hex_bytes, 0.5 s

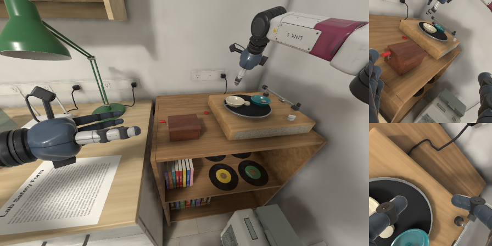R 269 203 615, 5 87 49, 56 -43 71, 56, tips 0 -40 138, 23 103 129, 0 34 136, -23 102 129. L -146 193 237, 80 19 58, 60 -38 -71, 126, tips 0 76 145, 23 -74 147, 0 -74 147, -23 -74 147. Camera 371, 0 62 79, 100 0 0

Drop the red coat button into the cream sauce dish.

A7F5227289186E03B4A1B8007FC80880080D8058007E97FD80080E8018008007FF800800800000800800800800800800800800800800800800
